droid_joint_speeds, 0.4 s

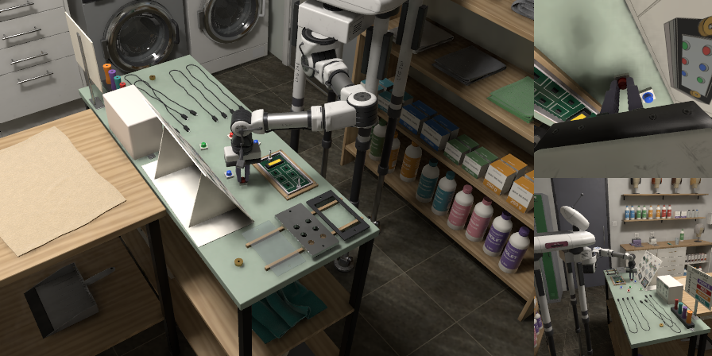R joints -60 97 94 114 85 84 77, 686 20 25, -1 -1 -100, 76 -65 0, 14. Torso joints 625. Base. Camera 1744 911 1287, -59 -44 -68, -61 79 2

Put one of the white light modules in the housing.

[-0.10, 0.13, -0.19, 0.03, -0.19, 0.11, -0.04, 1.00, 0.000, 0.000, 0.000, 0.000]
